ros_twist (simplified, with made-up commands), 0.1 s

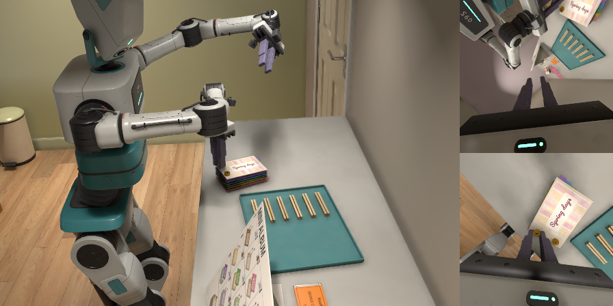R 370 79 892, 0 0 -100, 65 -76 0, 18. L 544 150 1203, -19 -93 -32, 58 16 -80, 22. Base. Camera 387 -1418 1761, 1 87 -49, 100 -5 -6

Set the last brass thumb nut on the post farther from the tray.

right_twist: {linear: {x: 0.003, y: -0.005, z: 0.000}, angular: {x: 0.00, y: 0.00, z: 0.00}}
right_gripper: {position: 0.000}
left_twist: {linear: {x: 0.000, y: 0.000, z: 0.000}, angular: {x: 0.00, y: 0.00, z: 0.00}}
left_gripper: {position: 0.022}
cmd_vel: {linear: {x: 0.000, y: 0.000}, angular: {z: 0.00}}
